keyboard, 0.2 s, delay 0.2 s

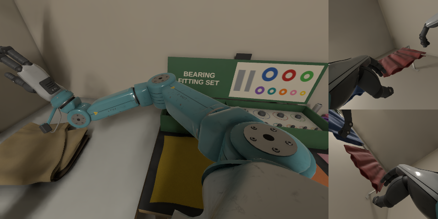R -425 107 352, -92 -31 22, 27 -94 -21, 45, tips 15 17 124, 21 77 125, 4 77 125. L -466 117 142, -82 -26 51, -29 96 0, 45, tips 15 -17 124, 22 -77 126, 5 -77 125. Base. Head -60 35. Camera 1268, 0 57 82, 100 0 0

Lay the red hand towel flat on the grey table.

R> a2 r9 s2 i2 q1 j5 L> a3 r9 w4 i2 j5 x1
